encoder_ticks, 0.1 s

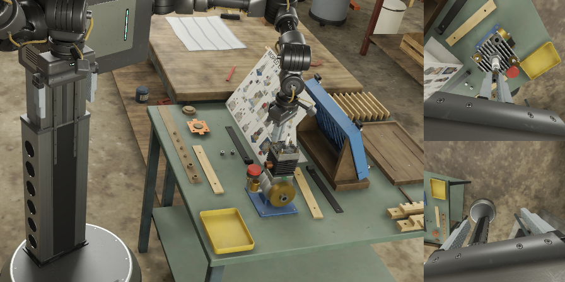R joints -29 146 45 97 -83 46 136, 477 -352 1391, 0 0 -100, 0 -100 0, 110. L joints 99 47 -113 92 -73 6 144, 535 393 1053, 0 0 -100, 16 -99 0, 12. Torso joints 888. Base. Camera 1392 -956 2086, -52 63 -57, 69 71 15
1720,3713,2565,3154,1104,2576,3601,110,3172,2584,758,3097,1218,2111,3682,12,888,0,0,2048

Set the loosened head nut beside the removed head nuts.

1720,3713,2565,3154,1104,2576,3600,110,3176,2585,758,3103,1216,2108,3679,0,888,0,0,2048
